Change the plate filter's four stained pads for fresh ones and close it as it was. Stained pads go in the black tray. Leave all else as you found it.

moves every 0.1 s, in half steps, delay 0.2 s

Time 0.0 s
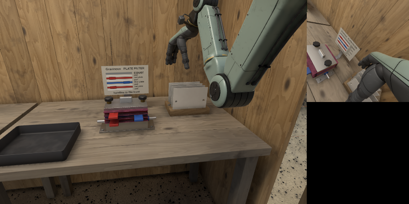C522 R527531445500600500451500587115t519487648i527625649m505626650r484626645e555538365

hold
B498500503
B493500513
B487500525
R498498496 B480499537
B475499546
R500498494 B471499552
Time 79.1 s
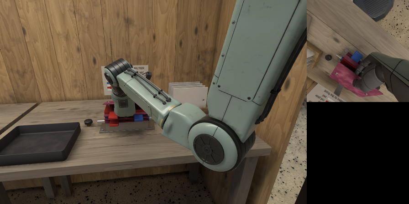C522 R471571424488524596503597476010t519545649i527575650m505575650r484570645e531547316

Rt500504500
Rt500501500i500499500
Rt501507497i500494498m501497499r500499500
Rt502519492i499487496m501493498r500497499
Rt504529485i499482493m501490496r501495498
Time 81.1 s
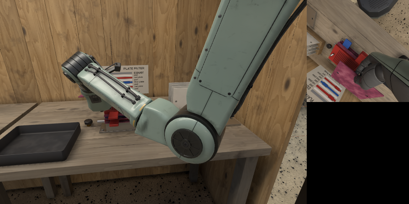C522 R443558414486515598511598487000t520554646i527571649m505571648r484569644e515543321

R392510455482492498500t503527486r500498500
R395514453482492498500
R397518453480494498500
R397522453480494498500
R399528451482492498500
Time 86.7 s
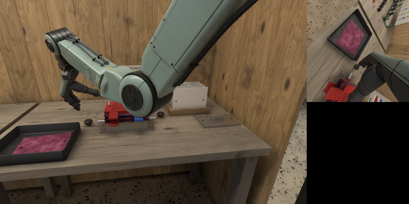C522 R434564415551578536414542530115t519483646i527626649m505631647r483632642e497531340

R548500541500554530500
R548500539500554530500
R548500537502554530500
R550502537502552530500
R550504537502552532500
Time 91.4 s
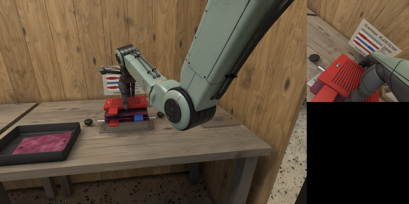C522 R466571440500600502486498599115t520490648i527625649m505624650r483624645e519539341

R516428480
R536440458
R557458441
R579482435
R597504435
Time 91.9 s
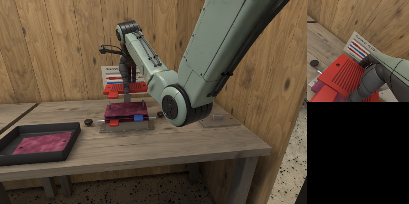C522 R471553433500600502486498599115t520490648i527625649m505624650r483624645e521540338

R605528447498502500500
R606544463
R606556477
R602564491498500498500t498539504i500479505r501493502
R596572503498502498500
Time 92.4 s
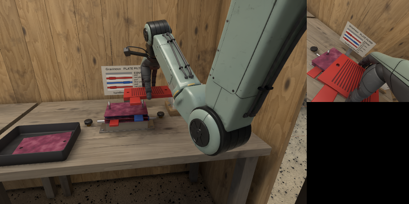C522 R498559419499600502487498599115t520490648i527625649m505624650r483624645e536547319

R590580511
R580588519
R568594523
R550594521
R536590516
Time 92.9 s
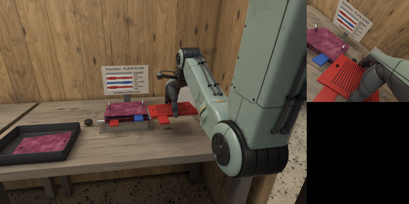C522 R523581422499600500487500599115t518489648i528624650m506623650r484624646e540547310

R520570510
R506546504t501540504i499481504r500494501
R500520500
R498504500
R498498500500500500500
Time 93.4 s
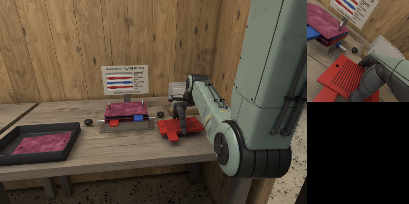C522 R530601425500600500488500599115t519489648i528623650m506623650r484623646e541547309

hold
hold
R502498502502500506500
R502500502504502512500
R502510500502502512500t502541505i499483504
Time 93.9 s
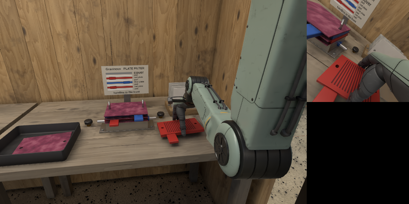C522 R530601425498600501488499599115t519488648i528623650m505623650r484623646e541547309

R502520500
R500518500502500502500
R498514500t501531505i499487504m500492501r500496501
R500508498t500510502i500496501m500497500r500499500
R500502500t499500500i500501500m501500500r500501500
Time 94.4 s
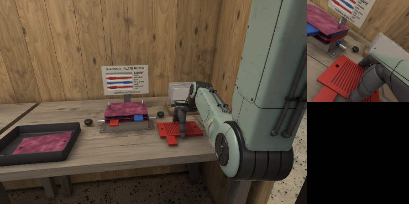C522 R530605426492600503489496599115t520488648i527623650m505623650r484623646e541547309

Rt499499499m501500500
Rt499499500m500501500r500501500
Rt499500500i500501500r500501500
Rt500498499i500503499m500503499r500503499
Rt500493497i500506497m500507497r500507497
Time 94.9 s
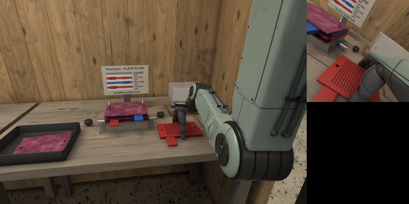C522 R530605426492600503489496599115t519486647i527625649m505625650r484625646e541547309

Rt500493496i500509495m500507496r500508496
Rt500496498
Ri500508496
hold
R500490500
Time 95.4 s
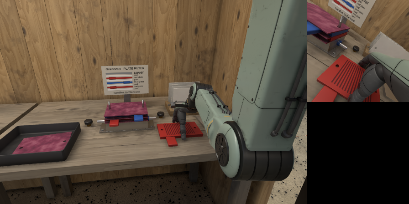C522 R530606426492600503488496599115t519479644i527630647m505632646r483633642e541547309

R500470500
R498454498500496498500t500512504i500492503m500497502r500497502
R494442498498490494500t500514504i500488503m500494504r500493504
R488440496498482488500i500487502m500491503r500490504
R478446494500470480500i500490500m500489502r500489502
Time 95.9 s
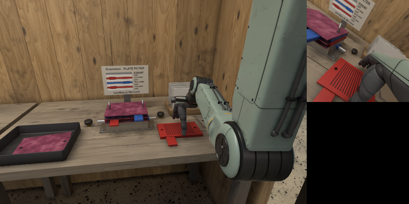C522 R529596425494600502485497599115t520488647i527622650m505630648r483631643e541547309

R470456490500458472500i500494499m500489501r500489500
R468462488498450466500i500494499m500489500r500490500
R466468488500448466500t500501500i500492500m500489500r500490500
R464474486500446466500t500503500i500490500m500489500r500489500
R462476484500446466500t500506500i500490500m500489500r500489500
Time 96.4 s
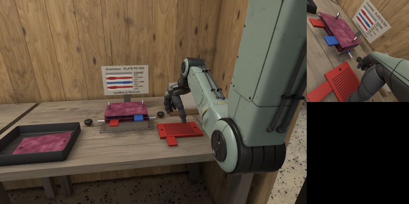C522 R523584423520598506448506585097t520494648i527608650m506612650r484613645e540547313

R462478484500446468500t500509500i500489500m500489500r500489500
R462480484500446468500t500510500i500489500m500489500r500489500
R462484482500446468500t500511500i500489500m500489500r500489500
R460486480500446470500t500511500i500489500m500489500r500489500
R460488482502446470500t500511500i500489500m500489500r500489500
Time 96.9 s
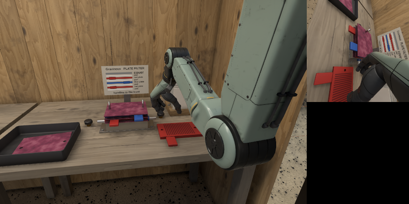C522 R513578419543587525417528548067t520507649i527591650m506595650r484596645e538547316

R460490482502446470500t500511500i500489500m500489500r500489500
R460490482502444470500t500511500i501494500m500489500r500489500
R460492482502444470500t500511500i501494500m500495500r500494500
R460496482502446470500t500511500m500495500r500495500
R460498482502446470500t500511500m499496500r500496500
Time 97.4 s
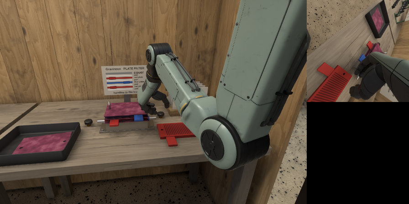C522 R502574414546571552415553503035t520524649i527577650m506579650r484579645e536547317

R462498482502444472500t500504500m500499500
R462500484500444472500t500507498i499495498m500496499
R462500486500444472500t500501500i499500500m500499500
R462502486502444472500t500504500i500501500
R462506488502444472500
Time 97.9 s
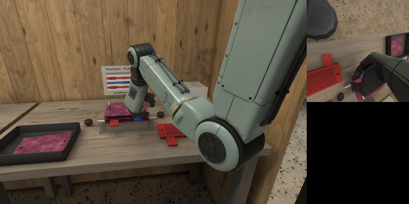C522 R491573411530559575443574465019t520535648i527572649m505574650r484575645e533547316

R462508490500444472500t500505499i500498499m500499499
R462510494500442472500t501514496i500491497m500496498
R462514500500446474500t500501500i500501500m500501500
R462518506502454480500t500503500i500499500m500499500
R466520512502466484500t499493502i500506502m500502501
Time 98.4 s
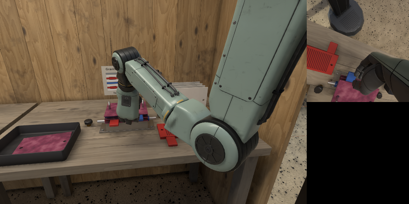C522 R479576409501553585490584447007t520544646i527569648m505572649r484575645e531547317

R476522520500480490500i500503501
R486518520500490496500
hold
R500502500
R500500498
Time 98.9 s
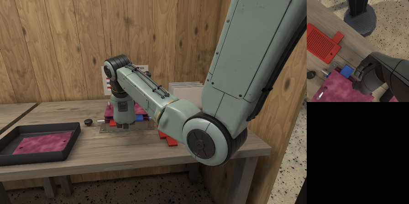C522 R472581413490553584507585448018t519538648i527575650m505574650r484575645e528546319

hold
R498502508
R498508522
R498510528
R498508528
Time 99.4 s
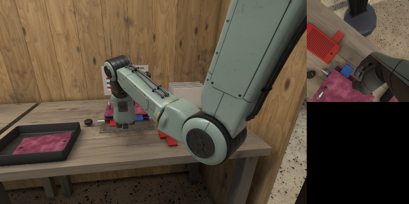C522 R472581415490552585506585448018t519537648i527575650m505574650r484575645e527546321

R496504526
R498502520
R500498514502500500500
R498486508510500502500
R498480502520500502500
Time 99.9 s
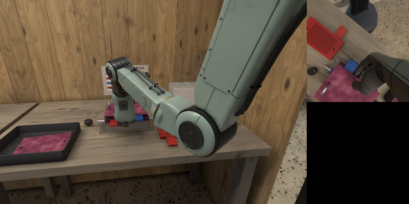C522 R471583421490552585506585448018t519537648i527575650m505575650r484575645e525545324

R500478498528500504500
R502480498530500504500
R500484500528500502500
R498488506522498502500t500502501i500496500r500497500
R498494512514498502500t500504501i500495500r500495500
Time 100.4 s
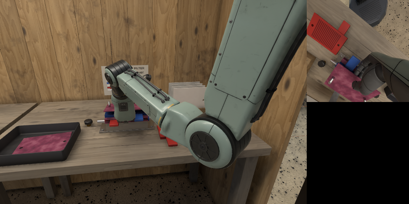C522 R471576422489531595504595470018t519537648i527575650m505575650r484575645e530546316

R500496514t500505500i500494500r500495500
R500500508502500500500t500506500i500501500r500495500
Rt500506500r500495500
Rr500495500
Rt500505500i500501500r500501500
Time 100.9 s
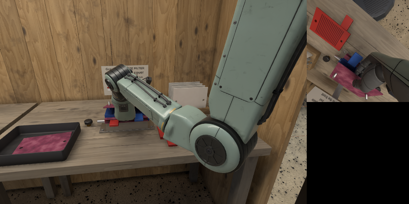C522 R471575424488524596503597476010t519544649i527572650m505575650r484569646e531547316

Rt500502499i500497499r500500499
Rt501514495i500490497m500496499
Rt503527488i499483494m500491497r501496498
Rt504533484i499481493m501489496r501495498
R500498498504500498500m501493497r501494498
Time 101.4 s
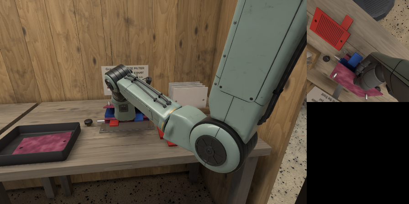C522 R471575424488524596503597476000t520551647i527569649m505571649r483569645e531547316

R500496496516500494500i499481492
R500492496522500492500i499480492
R498488494524500492500
R498474496520500494500
R500454496
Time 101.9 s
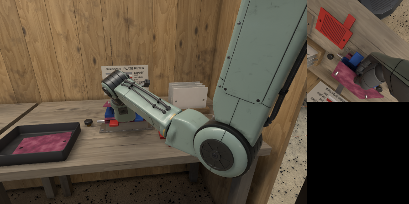C522 R471573424489511599508599490000t520552647i526570650m506569648r484567645e533547313

R500446498
R494454498
R480464494
R454470481498498500500
R428474471494498498500
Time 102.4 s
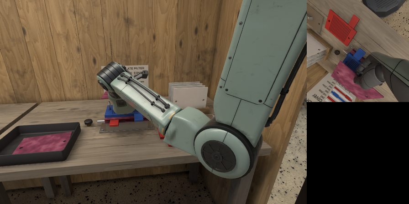C522 R469561422488508599509599494000t520552647i526570650m506569648r484567645e532547314

R404480461490496498500
R388488455486494498500
R385496453484494498500
R387504453484494498500
R387512453484494496500
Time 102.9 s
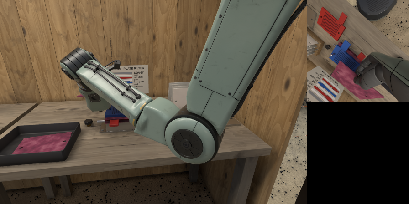C522 R442557411485518597512598484000t520552647i526570650m506569648r484567645e514543320

R389518453484494496500
R389524453482494498500
R392530455482494498500
R396536459484492498500t504529485i500479491m500495498r500497499
R404540461484492500500
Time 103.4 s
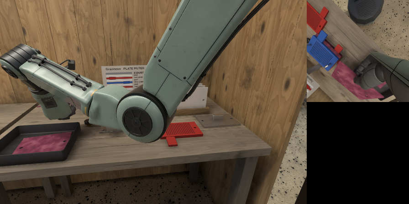C522 R411564398482533593517594470000t520552647i526570650m506569648r484567645e491533324

R416542465488494500500
R430542469492496500500
R448538477
R466530486
R484518494
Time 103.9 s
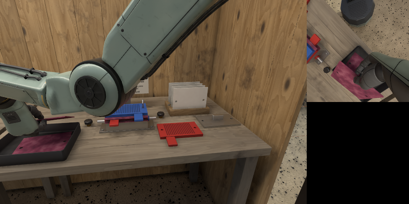C522 R390575388479541589519591463000t520552647i527570650m506569648r484567645e473520325

hold
hold
R502500500
R500502500498500500500
R500512502494498500500
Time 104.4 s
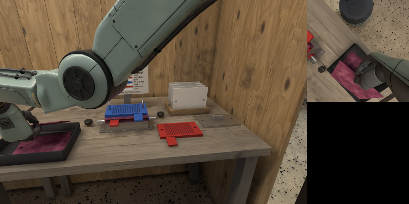C522 R388577388478542588519590462000t520552647i527570650m506569648r484567645e472518325

R500526504492498498500
R502532504490498498500
R500530504490498498500t502524489i499483493m500496498
R502526502494498498500t501509497i500493498m500498500r500499500
R500518500t500499500i500501500m500501500r500501500
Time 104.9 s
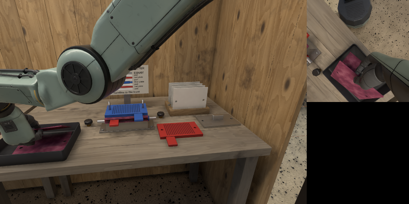C522 R388584388478549585521587455000t520552647i527570650m506569648r484567645e470516327

R502510498
R500500498i500501500m500501500r500501500
R504494488t500500499m500501500r500501500
R506486478t500498500i500502500m500503500r500503500
R508484470t500491500i500506499m500507500r500507500
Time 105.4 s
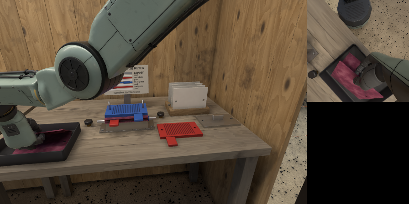C522 R388586387478549584522587455002t520550648i528572650m506571649r484568645e470516327

R508480468t499487501i500508500m500508501r500508500
R508484472500500500500i500508500m500505501
R506486478
R506492488i499500500m500499500
R502498496t500498500i500497500m500498500
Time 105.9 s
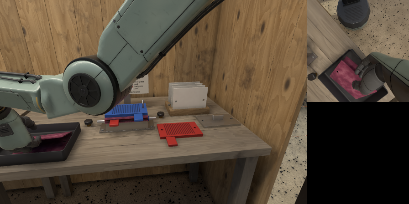C522 R390582379477550584522586455024t519537648i528582650m506579650r484577645e474521323

Ri500495500
hold
R500498500
R500482498
R502466496t500497500i500502500m500503500r500503500
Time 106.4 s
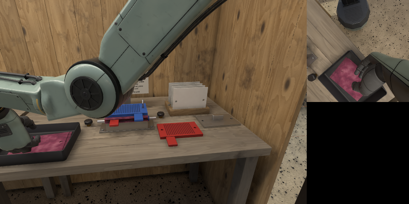C522 R390582379477550584522586455022t519535648i527577650m506577650r484577645e475522323

R514460502500504502500t500494500i500506500m500506500r500507500
R526460512500510506500t500491500i500509500m500509500r500509500
R540464526498524512500t500490500i500511500m500510500r500511500
R550470537498540518500t500489500i500511500m500511500r500511500
R550476539500550522500t500489500i500511500m500511500r500511500
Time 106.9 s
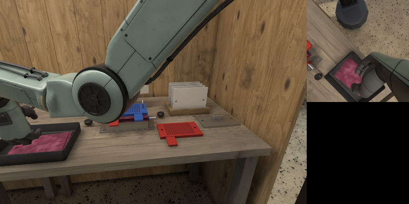C522 R396571381483550585513587452040t519527648i527586650m506586650r484587645e479525323

R544482538500556526500t500488500i500511500m500511500r500511500
R540486536498558528500t500488500i500511500m500511500r500511500
R540486536498558528500t501488500i500511500m500511500r500511500
R540486536500556526500t501489500i500511500m500511500r500511500
R542488536500556526500t500489500i500511500m500511500r500511500
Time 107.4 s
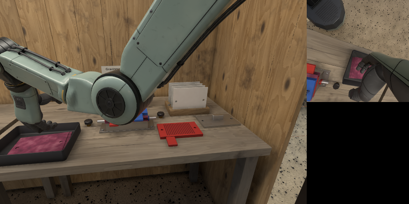C522 R410566392515551584466583456075t519509648i527604650m505603650r483604645e485528328

R542490538498556528500t500489500i500511500m500511500r500511500
R542490540498556528500t500489500i500510500m500511500r500510500
R542490540498556528500t500489499i500508499m500511500r500511500
R542490540498556530500t500490498i500510498m500511499r500511499
R544492540500556530500t500491496i500509496m500510497r500510497
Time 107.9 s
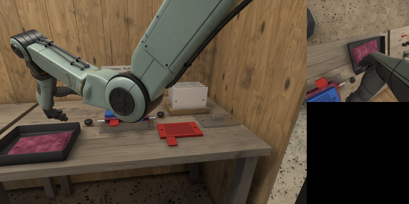C522 R422564402542561567428568484110t519491648i528621650m505621650r483622646e490530333

R546494543500556528500t500494497
R546494543500556528500i500503498
R546494543500554530500i500504498
R546496543500554530500
R548498543500554530500
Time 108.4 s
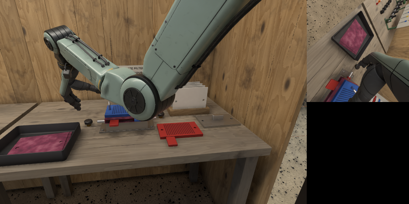C522 R435563413551576539414544527115t519483645i527626649m505631647r483632643e497532338

R548498543500554530500
R548500543500554530500
R548502543500554532500
R548506541500554532500
R550508541502554532500
